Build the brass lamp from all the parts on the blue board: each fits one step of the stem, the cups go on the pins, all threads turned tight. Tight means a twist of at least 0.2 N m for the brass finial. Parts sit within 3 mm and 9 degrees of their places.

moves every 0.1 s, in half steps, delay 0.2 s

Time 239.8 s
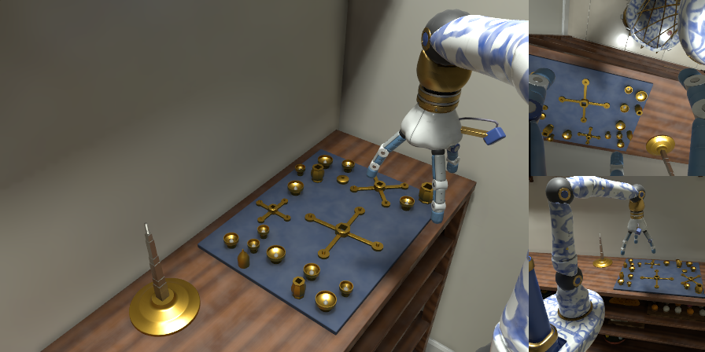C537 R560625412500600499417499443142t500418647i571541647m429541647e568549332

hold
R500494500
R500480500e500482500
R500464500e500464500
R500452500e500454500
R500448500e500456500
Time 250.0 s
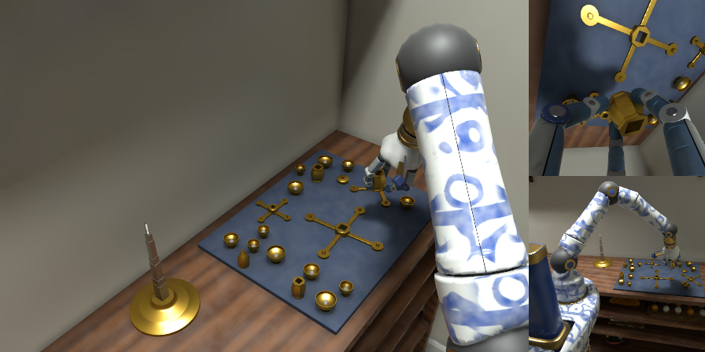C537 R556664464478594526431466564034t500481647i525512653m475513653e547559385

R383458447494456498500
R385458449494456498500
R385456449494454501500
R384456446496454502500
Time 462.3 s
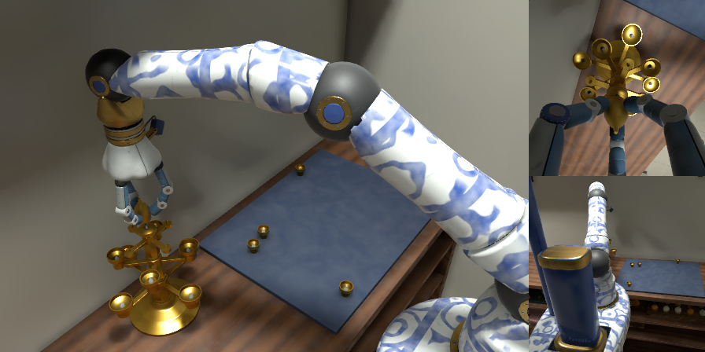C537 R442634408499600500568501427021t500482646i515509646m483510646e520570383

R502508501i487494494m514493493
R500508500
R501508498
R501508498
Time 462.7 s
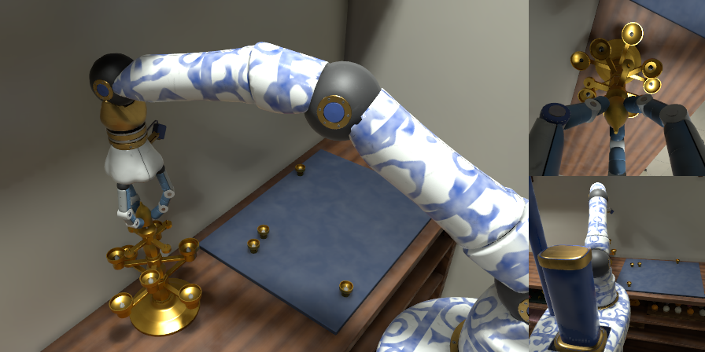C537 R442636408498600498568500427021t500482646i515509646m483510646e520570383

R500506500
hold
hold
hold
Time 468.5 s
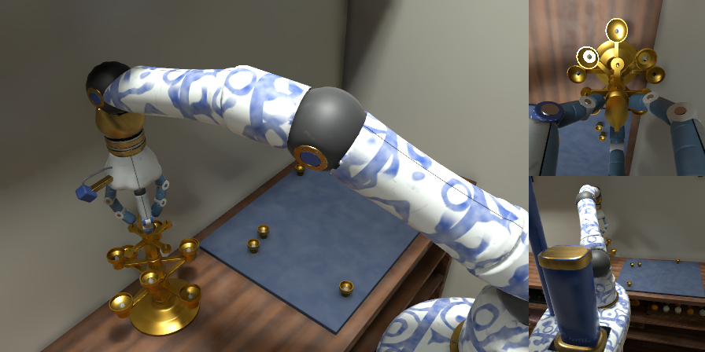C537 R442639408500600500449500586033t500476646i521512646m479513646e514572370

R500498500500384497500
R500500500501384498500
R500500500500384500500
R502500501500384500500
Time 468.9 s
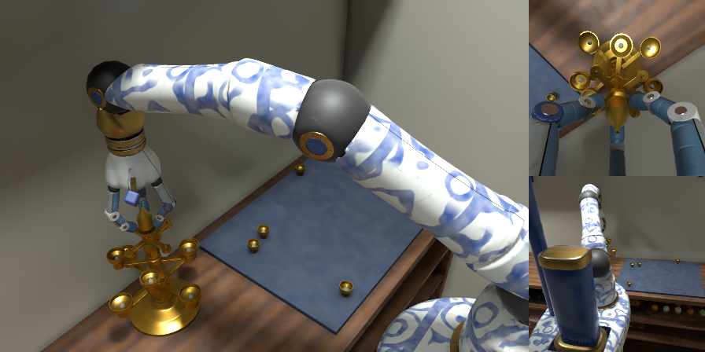C537 R442638408500600500402500519033t500475646i521512646m479513646e516571374

R499500502501384498500
R500500500501384498500
R500500500500384497500
R500500500498384499500
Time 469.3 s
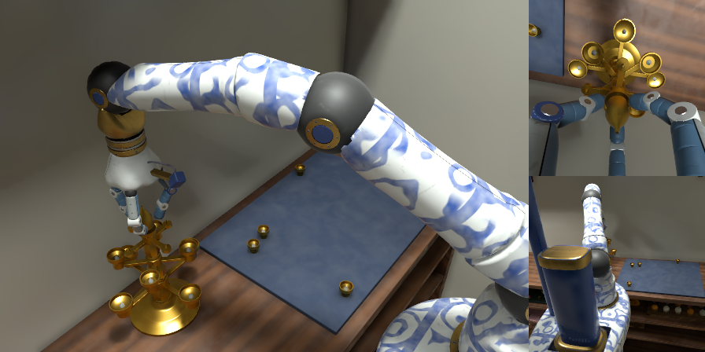C537 R442639408500600500421500438033t500475646i521512646m479513646e517570377

R500500500500384500500
R500498500500384500500
R500498500500384500500
R498502499500384500500
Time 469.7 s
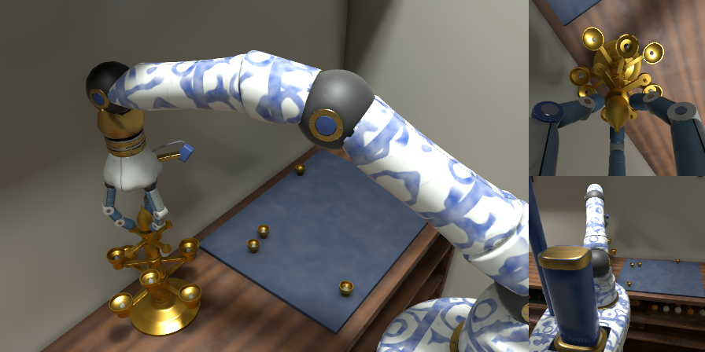C537 R442639408500600500495500400033t500475646i521512646m479513646e519571380

R500500500501392498500
R500498500501432498500
R500500500500474500500
hold
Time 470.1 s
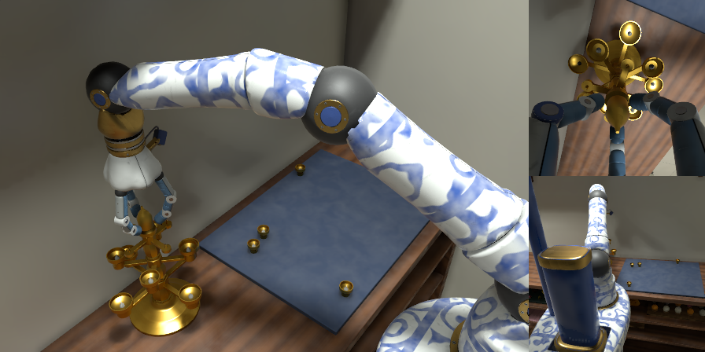C537 R442639408500600500571500429033t500475646i521512646m479513646e519572383

hold
Rt500502500i499499500m502499500
Rt500504500i497498500m504497500
R500498500
Rt500504500i497498500m504497500
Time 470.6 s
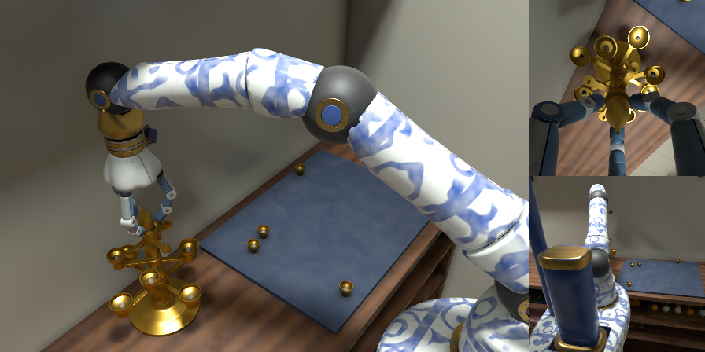C537 R442639408500600500578500438033t500476646i521512646m479512646e520572384

Rt500504500i497498500m504498500
Ri497498500m504498500
Rt500499500i499500500m501499499
Rt500504498i494497497m507496496
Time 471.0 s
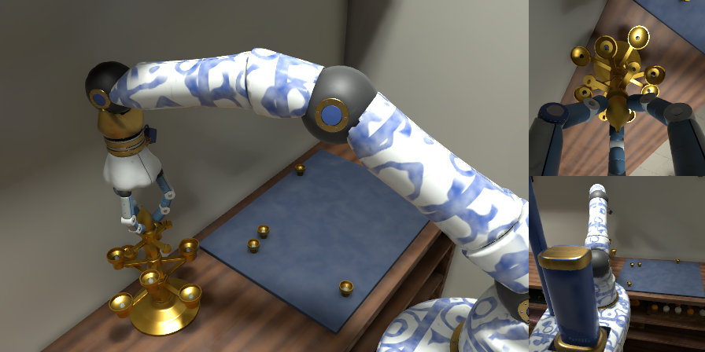C537 R442638408500600500578500438024t500481646i518510646m483510647e520572384

Rt500509496i488493494m513493493
Rt500512494i484491491m517491491
R500500500500508500500t500511495
R502498501500546500500
R502498501499588502500e494496484
R502498501499610502500
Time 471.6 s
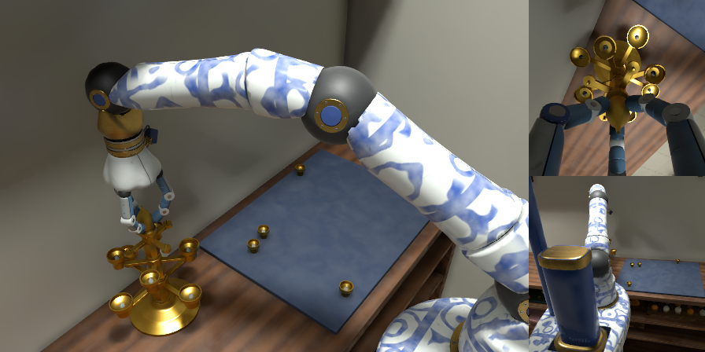C537 R442639408500600500574500433020t500482645i517509646m485509646e519572384

R502498501499614502500
R502498501500614500500
R503498500500614500500
R503498500500614500500
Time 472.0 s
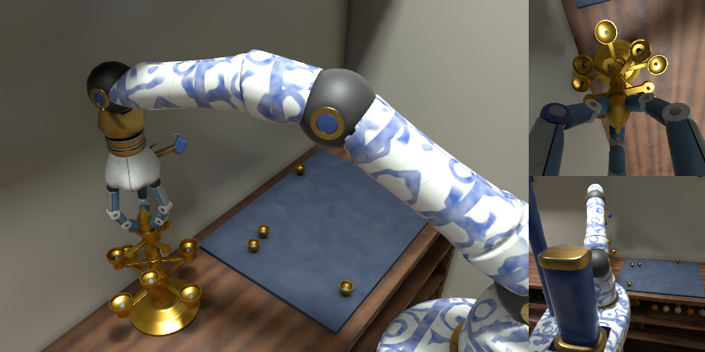C537 R442639408500600500505500400020t500482645i517509646m485509646e519571381

R503498500500614500500
R503498500500616500500
R501498498499616502500
R501498498499614502500i484493492m515490491
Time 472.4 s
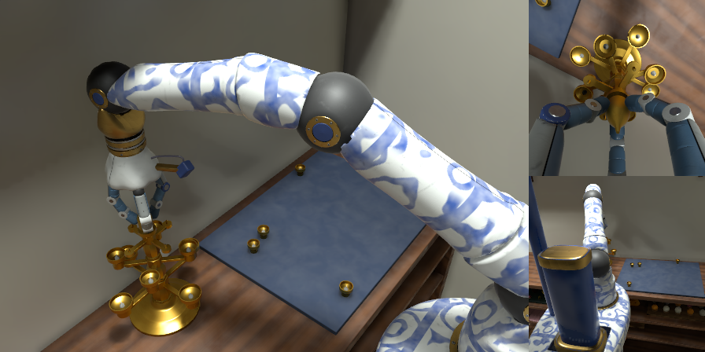C537 R442639408500600500429500430020t500482646i517509646m485509646e518571378

R501498498499614502500
R501498498500614500500
R500498497500614500500
R500498497500614500500
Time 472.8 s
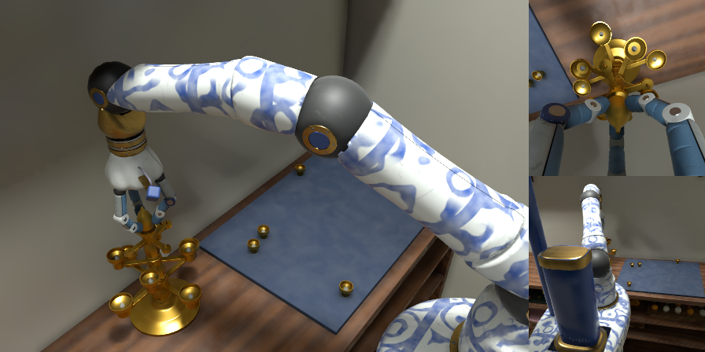C537 R442639408500600500400500506020t500482646i517509646m485509646e517571375

R500498497499614502500
R500498497499614502500
R498498499500614500500e492506480
R498498499500614500500
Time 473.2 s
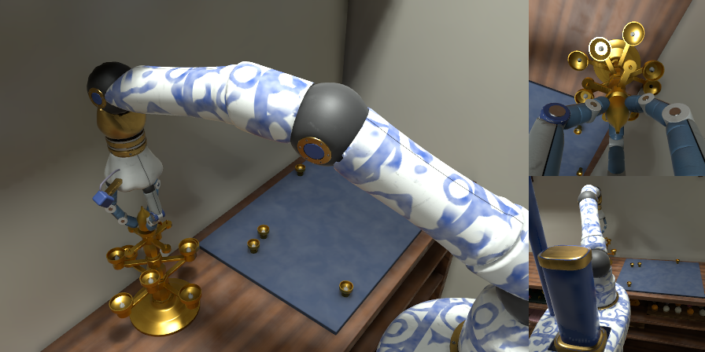C537 R443639408500600499438501578020t500482646i517509646m484508646e515572372

R498498499502614501500
R498498499502614501500
R498498499500614503500
R498498499499614502500
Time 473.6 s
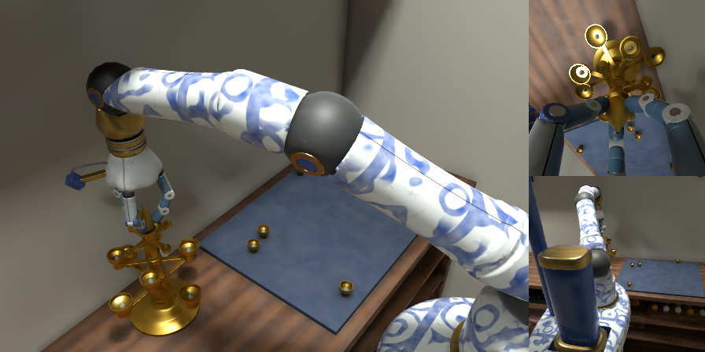C537 R442639408500600500517500599020t500482645i517510646m484508646e513573369

R499498502500614500500
R499498502500616500500
R499498502502616501500
R499498502502614501500
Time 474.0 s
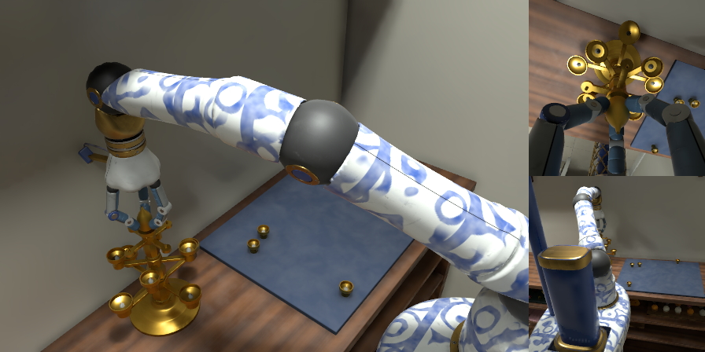C537 R442639408500600499585500553020t500483645i517510646m484509646e512574366

R500496500500606500500
R500496500500568500500
R502498501500526500500
hold
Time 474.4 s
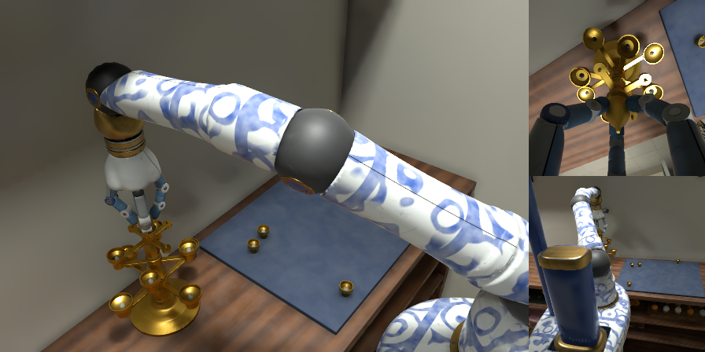C537 R442639408500600499598500478020t500483645i517510646m484509646e511575364

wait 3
R502496501
R502494501i485492492m516492492
hold
hold
R502494501502510501500t500505498i492496497m508495496
R502494504t500500499i499500500m500499500
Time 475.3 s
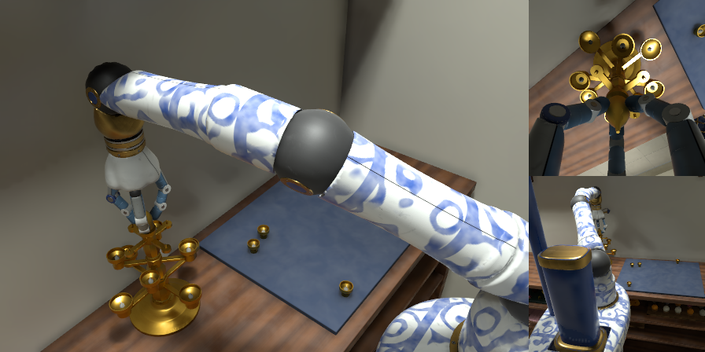C537 R442639408500600499596500474021t500482646i517510646m484509646e511576364

R502494504500466500500t500499500i501500500m499500500
R502496501500416500500t500499500i501501500m499501500e502498504
R502498501501390498500t500498500i502501500m500501499
R501498498501384498500t500498500i503502500m500501499
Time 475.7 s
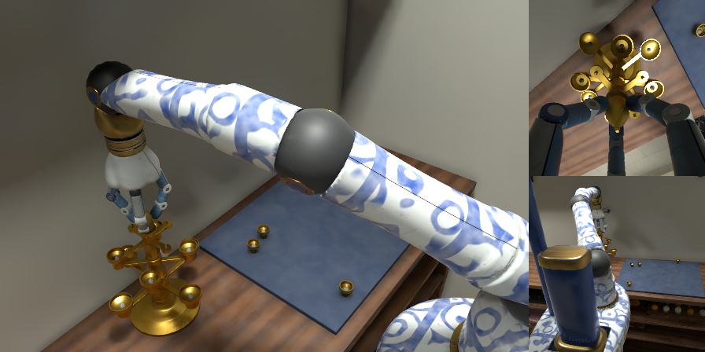C537 R442638408500600500598500479024t500481646i517510646m482509647e511575364

R500498500500382500500t500497500m499502499
R501500498500382500500m499501499
R501500498501384498500t500499500m499501500
R501500498501384498500t500499500m498501500
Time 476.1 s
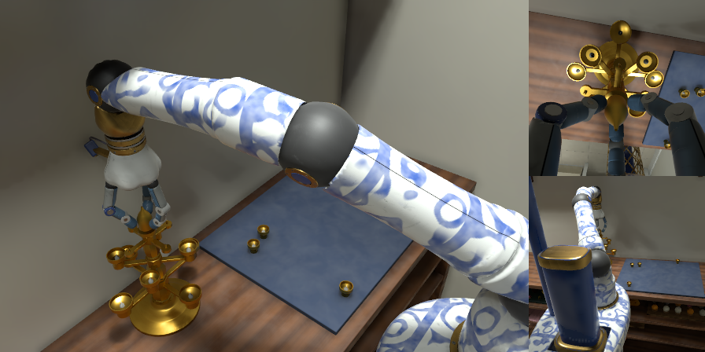C537 R442638408500600500581500558028t500478646i520512646m481511646e512574366

R502500501501384498500i501500500
R502500501501382498500t500499500
R500500500500382497500t500499500
R500498500498384499500i501501500
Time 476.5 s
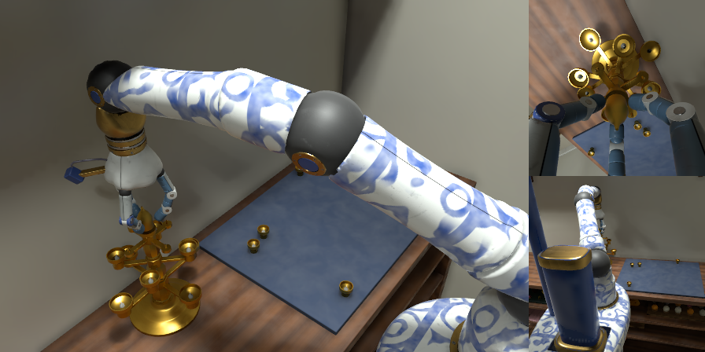C537 R442638408500600501509499600031t500476646i521512646m479512646e514572368

R502500501500384500500
R502500501501384498500
R500498500501384498500
R500500500501384498500e503498510
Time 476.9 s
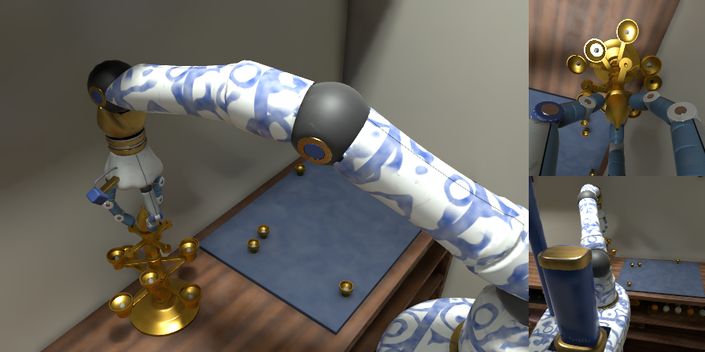C537 R443638408499600500431500572033t500475646i522512646m479512646e516571372

R502500501501384498500
R500500500501384498500
R499500502498384499500
R500500500498382499500
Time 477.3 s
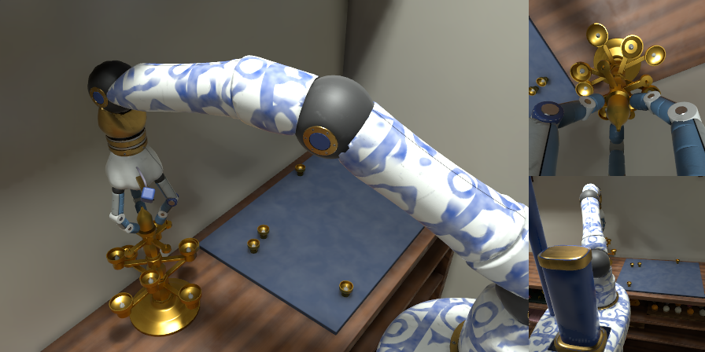C537 R443638408500600501400500495034t500475646i522513646m479512646e517570374

R500500500501382498500
R500498500501384498500
R500500500501384498500
R500500500500384500500
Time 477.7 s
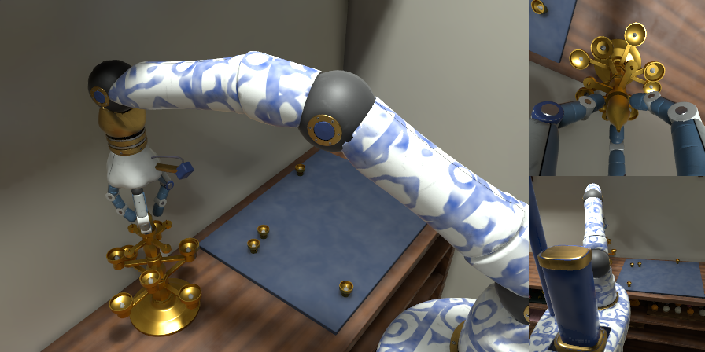C537 R443638408500600500431499428034t500475646i522513646m479512646e518570378

R500500497500384500500
R500500500500384500500
R500500500501384498500
R500498500500392500500
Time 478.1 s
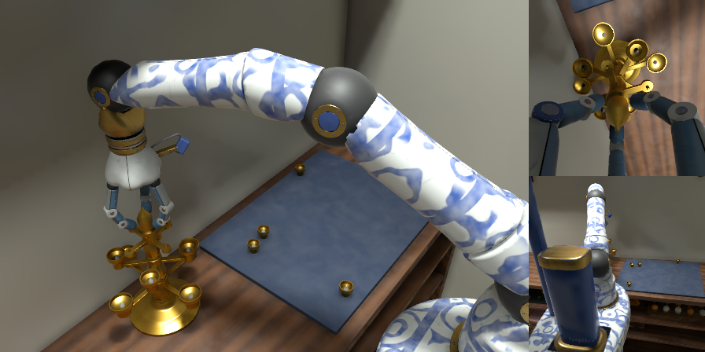C537 R442638408500600500519500402034t500475646i522513646m479512646e519571381

R500498500500430500500
hold
hold
hold
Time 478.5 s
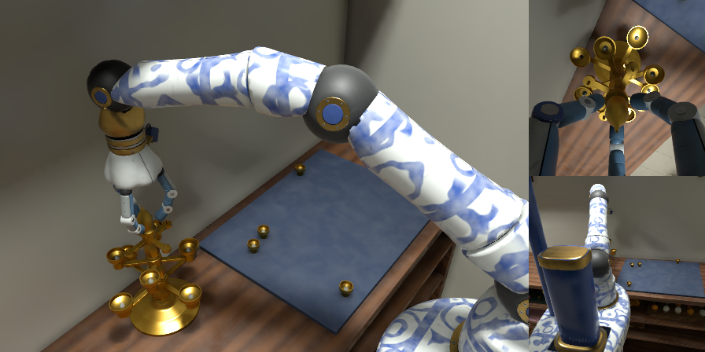C537 R442638408500600500579500439034t500475646i522513646m479512646e520572384

hold
hold
R498500499
hold
hold
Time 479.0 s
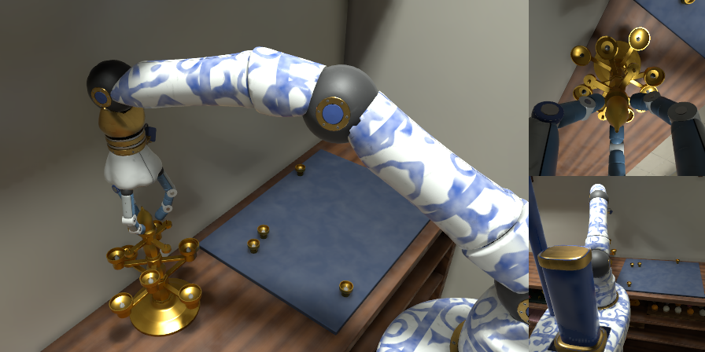C537 R442638408500600500580500440034t500475646i522513646m479512646e520572384

hold
Rt500504500i496498500m504498500
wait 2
Rt500504500i496498500m504498500
Rt500504500i496498500m504498500
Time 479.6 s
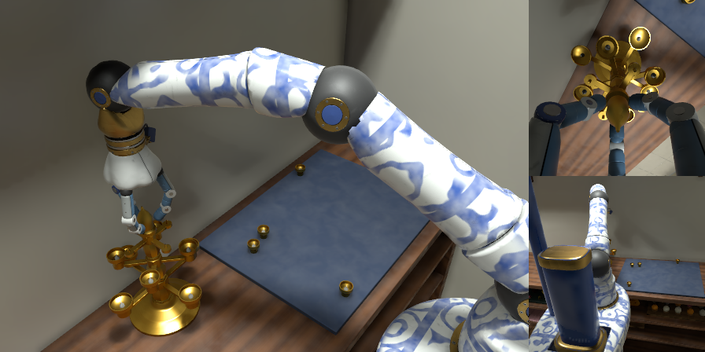C537 R442638408500600500580500440028t500478646i520512646m481511646e520572384

Ri499499500m499500500
Rt500501500i497498499m503498499
Rt500506497i491494495m510494495
Rt500510495i485491492m516491492
Rt500508496i489493494m512493494
R502500501500524500500
R502500501500568500500e497494483
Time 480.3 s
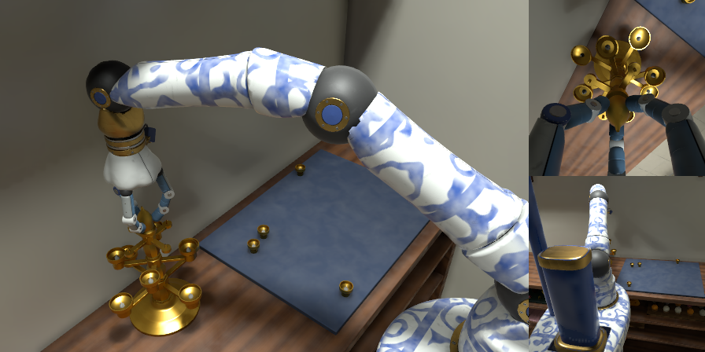C537 R442638408500600500580500440021t500482646i517510646m483509646e520572384

R502500501500602500500i489495495
R502500501500614500500t500509496i487494494m513493494
R502498501499616502500t500510496i486493493m514492493
R503498500499616502500t500511495i484492492m516491492
